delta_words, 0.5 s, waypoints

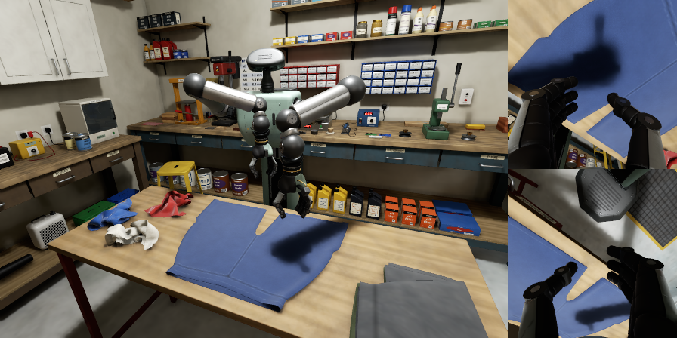R 18 480 1135, 0 100 1, 95 0 32, 45, tips 0 -32 145, 23 30 146, 0 30 146, -23 30 146. L 103 477 779, 0 100 0, -95 0 -30, 45, tips 0 32 145, 23 -30 147, 0 -30 147, -23 -30 147. Base. Camera 1463, -2 37 93, 100 5 0

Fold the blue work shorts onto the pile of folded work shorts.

R right 7 away 3 ccw 2 open 1t500500500i500501500m500501500r500501500 L left 2 near 9 ccw 3t500500500i500500500m500500500r500500500
